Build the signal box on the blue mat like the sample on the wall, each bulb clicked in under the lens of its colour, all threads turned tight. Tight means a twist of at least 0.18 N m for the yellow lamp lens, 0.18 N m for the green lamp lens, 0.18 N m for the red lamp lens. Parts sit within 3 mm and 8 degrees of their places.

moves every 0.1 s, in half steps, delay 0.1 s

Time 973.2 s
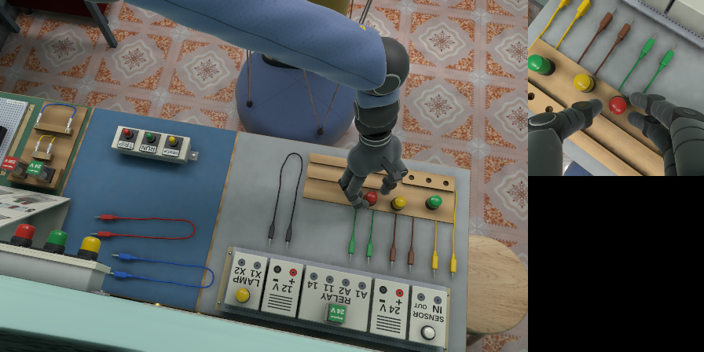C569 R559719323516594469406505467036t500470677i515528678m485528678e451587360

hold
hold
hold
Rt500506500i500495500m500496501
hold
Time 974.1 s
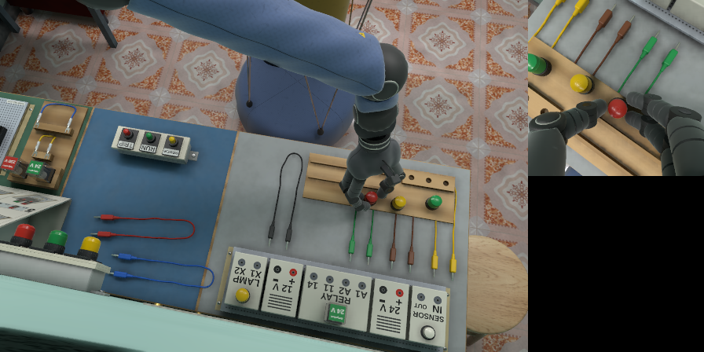C569 R559721323516594469406506467024t500477677i515523678m485523678e451589360

Rt500501500i500495500m500499500
Rt500503499i500499500m500497499
Rt500506497i500497498m500495498
Rt500509497i500496498m500493498
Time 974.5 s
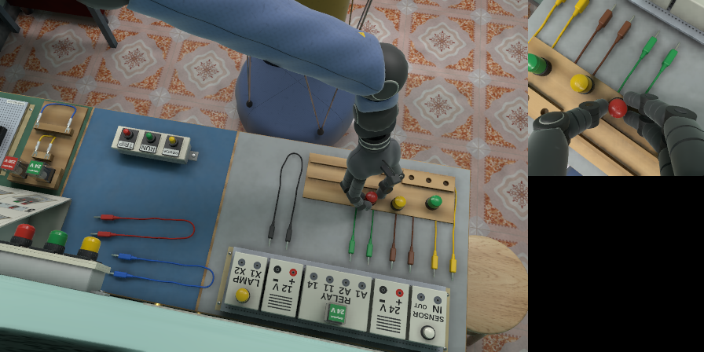C569 R559721323516594469406505467019t500479677i515520679m485521679e451589360

R502488504t500507497m500494498
R499468508t500506498
R487452511
R469444515500498502500
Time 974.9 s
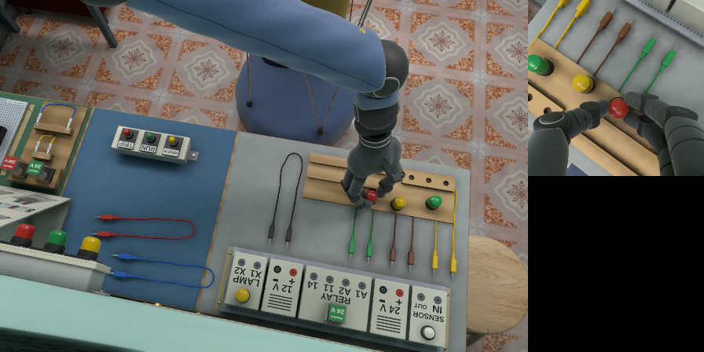C569 R559717323517594469406506467017t500481677i515520678m485521678e449585361

R447444518500498504500
R428446522498498506500e439454535
R418448525498498506500t500507498i500495498m500494498e431454542
R414446525500496506500i500494498m500493498e423458546
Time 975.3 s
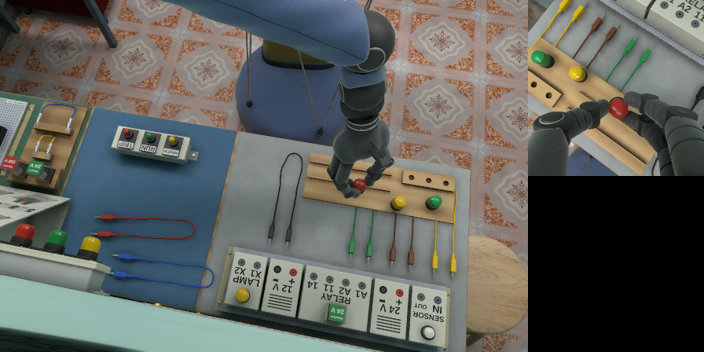C569 R548707327515594468406503465017t500481677i515520678m485521678e440578366

R412452525501496508500t500508497
R410456525501498508500
R406462528501498508500
R404470528501496508500e420480553
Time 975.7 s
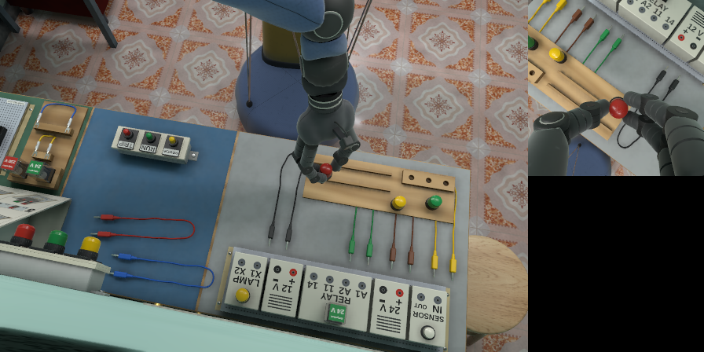C569 R529697332512594468407499463017t500481677i515520678m485521678e423569377

R402478528501496508500e422484552
R402484528501498508500e422492552
R402490528501498510500e422496552
R402496528501498510500e426504552
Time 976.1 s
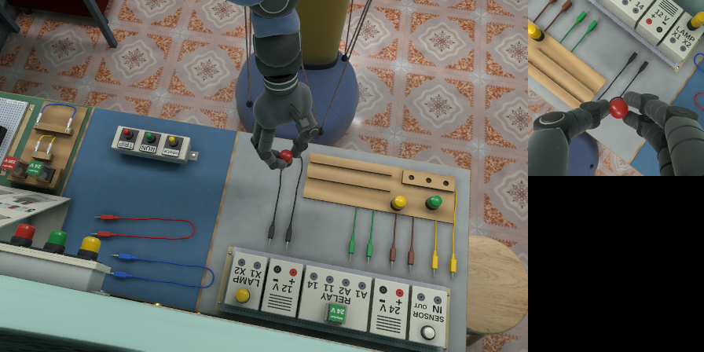C569 R508692338508594468408495461017t500481676i515520678m485521678e406566388

R402498528501496510500e424508554
R400498528501496510500e422510558
R400498528501498508500e419516563
R402500530500498506500e417522567
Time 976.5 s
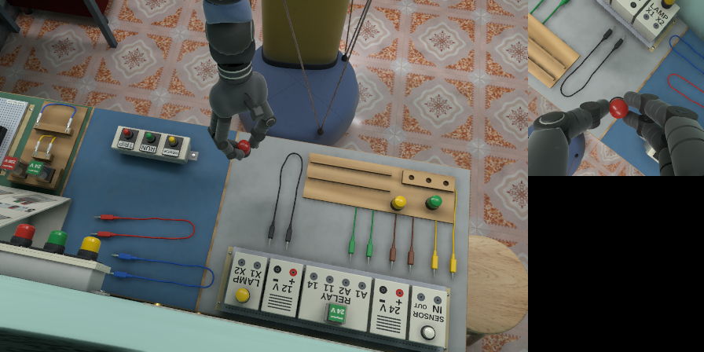C569 R483692344503595468410489458017t500481676i515520678m485521678e385567404

R402500528502496504500e412530575
R400504528504496502500e408540582
R400506528506496500500e407550590
R402508528508496497500e407558594
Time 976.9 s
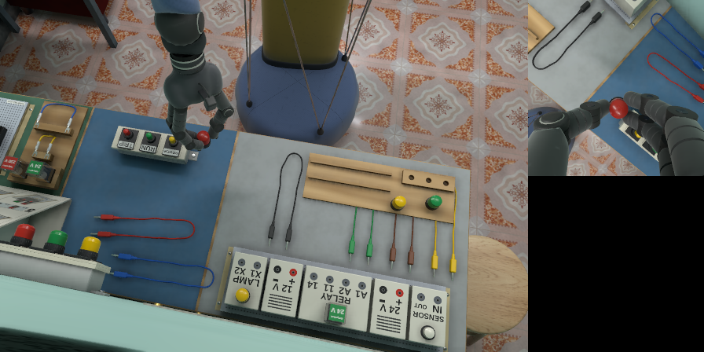C569 R464693349503595469411488456017t500481676i515520678m485521678e371572417

R402508528508494495500e410566602
R400510526507494493500e414572607
R402510526509494491500e422576607
R404512528509496491500e434576602
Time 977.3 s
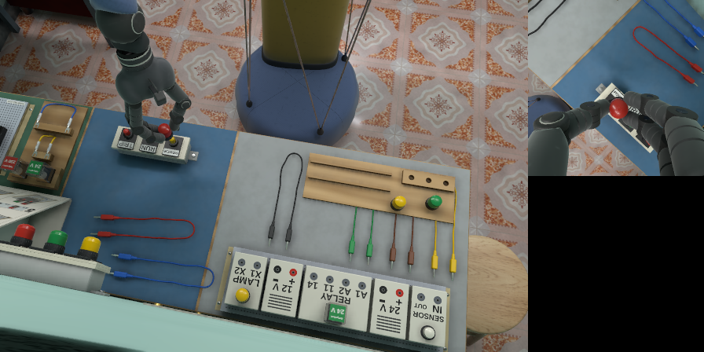C569 R442695354508596474413494451017t500481676i515520678m485521678e351585438

R412512525507496491500e445580591
R428516522506496496500e457580568
R445518514504498498500e473562544
R461522511
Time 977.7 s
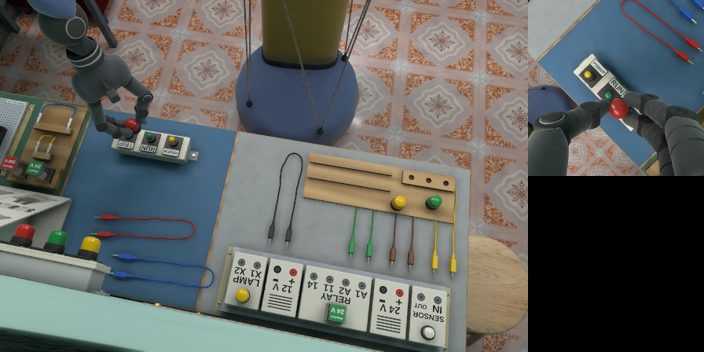C569 R423699359516597480415503448017t500481676i515520678m485521678e340602457

R475516508
R491506507
hold
hold
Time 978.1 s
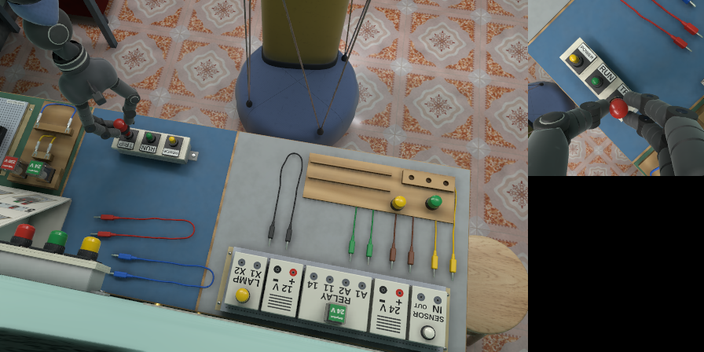C569 R417703361516597481415504448017t500481676i515520678m485521678e337608462

hold
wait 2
R504496500
hold
hold
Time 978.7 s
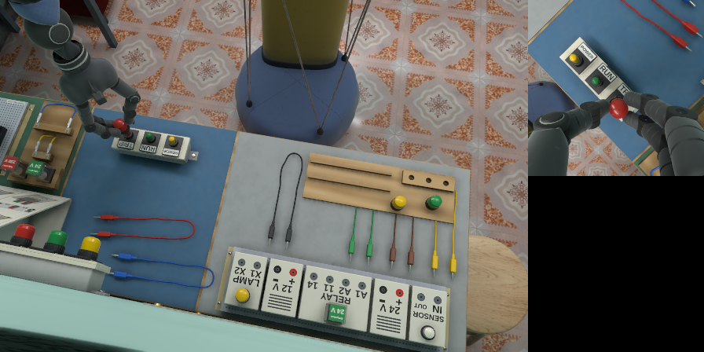C569 R417703361516597481415504448017t500481676i515520678m485521678e337607461

hold
R502506504496500504500
R504516504493500507500
R504520504
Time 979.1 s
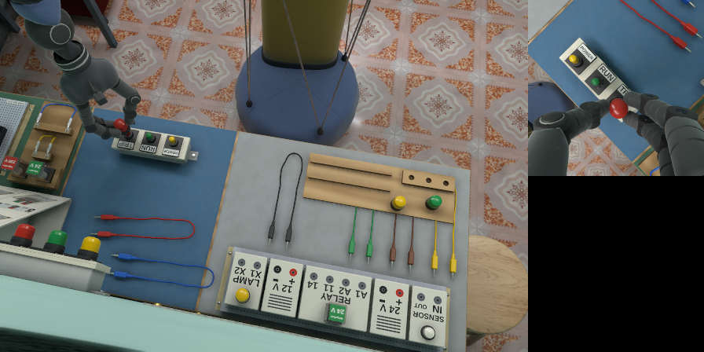C569 R417703361515597480415502448017t500481676i515520678m485521678e337608461

R502518504498500502500e496522500
R502516502e496524498
R502512502e496524500
R502506502
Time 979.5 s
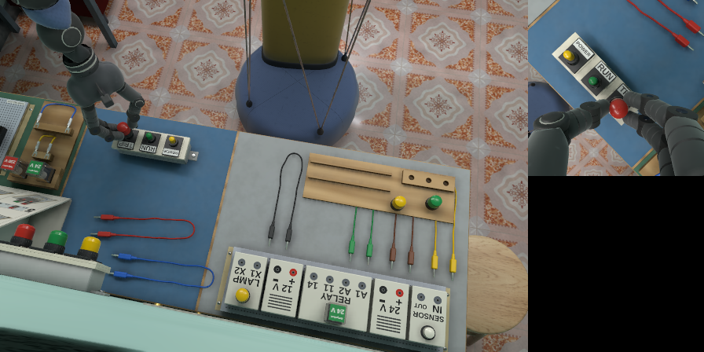C569 R417708361513597478415499448017t500481676i515520678m485521678e336611460

R502506502
hold
R502498502502500502500
R502498498513500507500
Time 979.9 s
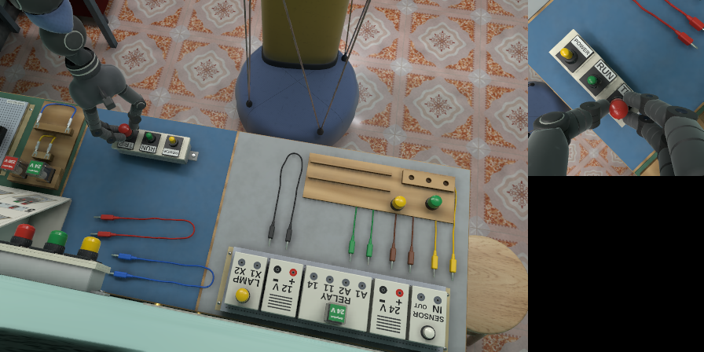C569 R417710361513597478415499448016t500481676i515519678m485520678e336612460

R504498496523500514500
R504496494530500518500t500506498e548426400
R504496496529508516500t500507498
R502496498519542509500
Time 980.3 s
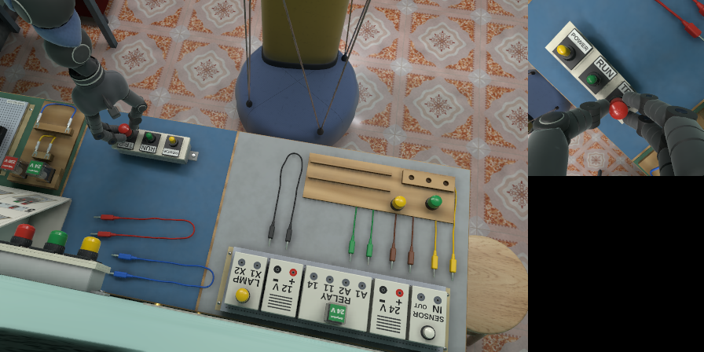C569 R417710361505600492415500448016t500481676i515518677m485520678e343602446

R500498500508578503500e512492475
R500498502502596502500
R500498500500600502500e500506496
R500498500500600500500
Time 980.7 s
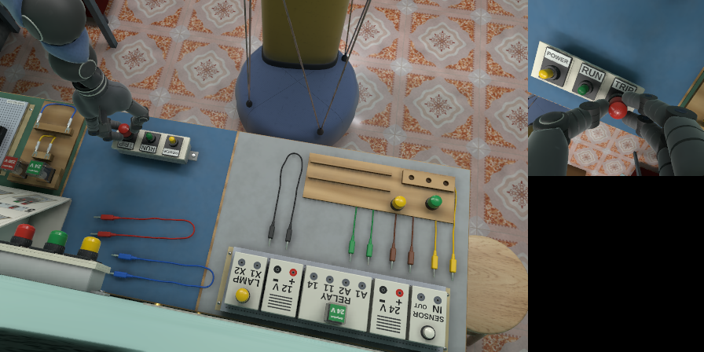C569 R417710360501600500400501492016t500480677i515518677m485519678e347598438

R500498500500600500500e496508502
R500498502500598500500
R502498502500598502500
R502498502500598500500e498510500
